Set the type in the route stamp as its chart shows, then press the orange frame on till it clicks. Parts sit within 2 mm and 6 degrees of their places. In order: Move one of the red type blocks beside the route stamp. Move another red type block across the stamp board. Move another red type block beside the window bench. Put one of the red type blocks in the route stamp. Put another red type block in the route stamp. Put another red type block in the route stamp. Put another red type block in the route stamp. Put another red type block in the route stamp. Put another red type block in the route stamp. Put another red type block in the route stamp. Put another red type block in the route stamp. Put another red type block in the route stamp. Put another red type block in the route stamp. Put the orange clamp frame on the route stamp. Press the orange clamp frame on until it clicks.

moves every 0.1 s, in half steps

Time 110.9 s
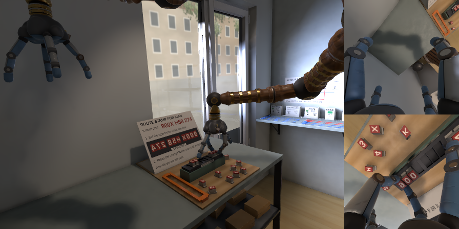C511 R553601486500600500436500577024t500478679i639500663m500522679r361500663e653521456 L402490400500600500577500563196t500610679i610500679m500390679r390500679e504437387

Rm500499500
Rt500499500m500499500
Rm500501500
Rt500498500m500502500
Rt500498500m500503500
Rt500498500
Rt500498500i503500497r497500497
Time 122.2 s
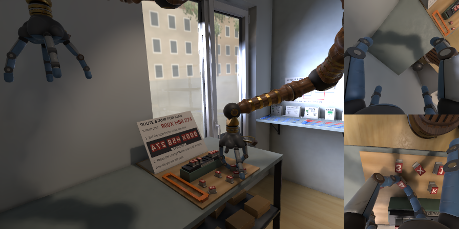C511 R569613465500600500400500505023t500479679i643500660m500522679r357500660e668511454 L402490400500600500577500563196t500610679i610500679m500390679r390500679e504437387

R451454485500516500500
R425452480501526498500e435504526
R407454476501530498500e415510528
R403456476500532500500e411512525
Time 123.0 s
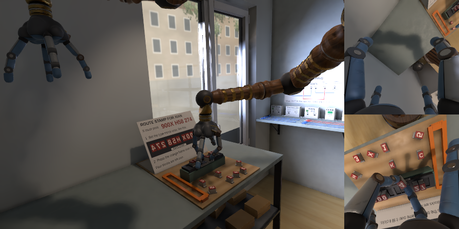C511 R533594457500600500411500546023t500479679i643500661m500522679r358500661e636515462 L402490400500600500577500563196t500610679i610500679m500390679r390500679e504437388

R402478483500532500500e400504506
R410488486502528501500e407506499
R437506490502518501500
R468520493502508501500
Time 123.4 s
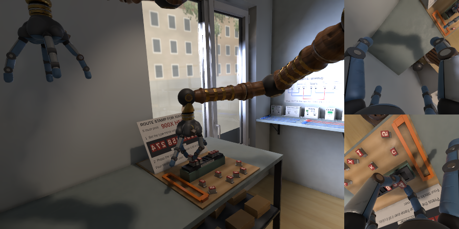C511 R514593454501600500423501563023t500479679i643500661m500522679r358500661e618516463 L401490400500600500577500563196t500610679i610500679m500390679r390500679e504436388

R488530496500504503500
R500530497
R501518498
R501504498
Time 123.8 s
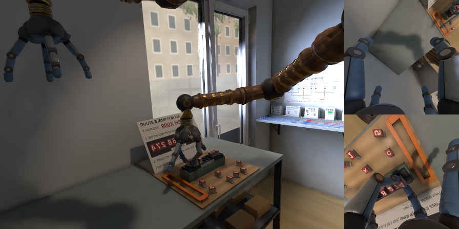C511 R513598454500600499424501565023t500479679i643500661m500522679r358500661e616519461 L402490400500600500577500563196t500610679i610500679m500390679r390500679e504436388

hold
R500498497
hold
hold
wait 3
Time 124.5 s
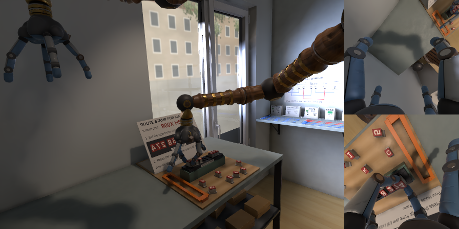C511 R513598454500600500424500565023t500479679i643500661m500522679r358500661e617520461 L402490400500600500577500563196t500610679i610500679m500390679r390500679e504436388

R500500497500504500500
R500502497500508500500
R500502497
R500502497
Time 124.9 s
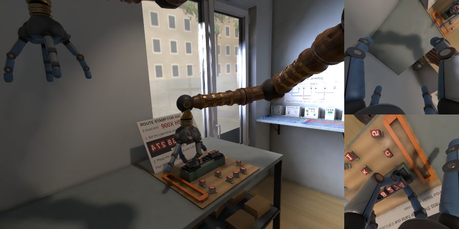C511 R513599454500600499426500567023t500479679i643500661m500522679r358500661e617520461 L402490400500600500577500563196t500610679i610500679m500390679r390500679e504436388

R500504497
R500504497
R500504497
R500504497
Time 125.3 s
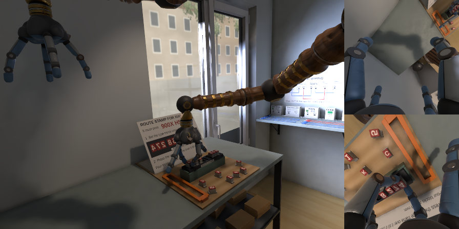C511 R512600454500600499426500567023t500479679i643500661m500522679r358500661e616521460 L402490400500600500577500563196t500610679i610500679m500390679r390500679e504436388

R502504497
R502502497
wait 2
Rt500501500m499499499
Rt500499500m500499500
Rm500501500
Rt500498500m500502500
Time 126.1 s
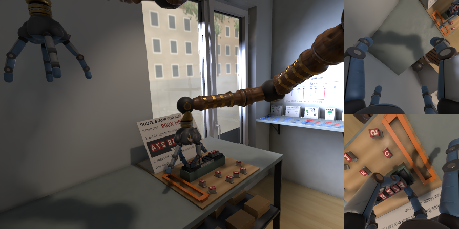C511 R513601454500600499426500567025t500478679i643500661m500523679r358500661e617521460 L402490400500600500577500563196t500610679i610500679m500390679r390500679e504436388

Rt500498500m500503500
R500498497t500498500
Ri502500499r498500498
Rt500499500i502500498r497500497
R500488497t500497500i502500498m500503500
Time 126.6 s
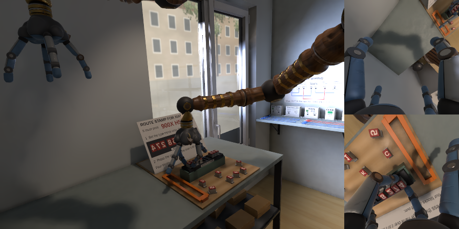C511 R513601454500600499426500567030t500475679i643500660m500525679r359500662e617521460 L402490400500600500577500563196t500610679i610500679m500390679r390500679e504436388

R501472496i502500498r495500496e494482508
R508466486503494500500i504500496m500502500
R516474469504482498500
R529490446505468496500i505500496
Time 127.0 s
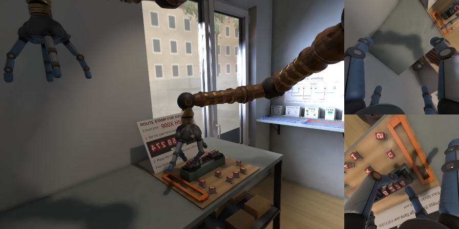C511 R514596451500600501422500562035t500473679i643500661m500528679r354500658e618518462 L402490400500600500577500563196t500610679i610500679m500390679r390500679e504436388

R543504427506456495500i503500497
R552516416509450495500i503500497e509492505
R553524412509448495500i501500499e505490506
R551530413508448496500e503494502
